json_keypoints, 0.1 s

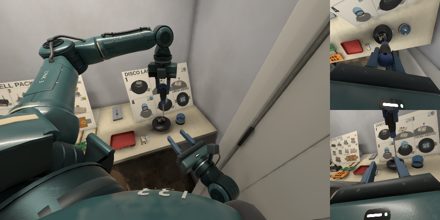R 345 154 140, 41 91 0, 91 -41 0, 50. L 463 297 237, -1 0 -100, 44 -90 0, 32. Base. Head 33 40. Camera 100 47 495, 64 42 -64, 55 -83 0
{"right": {"points": [295.3, 44.7, 139.6, 312.6, 168.5, 139.8, 376.4, 139.8, 139.7]}, "left": {"points": [464.7, 297.2, 357.4, 475.0, 273.1, 237.4, 451.9, 320.3, 237.4]}, "base": [0.0, 0.0, 0.000], "head": [0.583, 0.699]}

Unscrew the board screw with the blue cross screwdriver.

{"right": {"points": [295.2, 44.6, 139.8, 312.6, 168.3, 140.0, 376.3, 139.7, 139.9]}, "left": {"points": [464.7, 297.3, 352.9, 469.0, 288.2, 232.9, 458.1, 305.0, 233.0]}, "base": [0.1, 0.0, 0.000]}
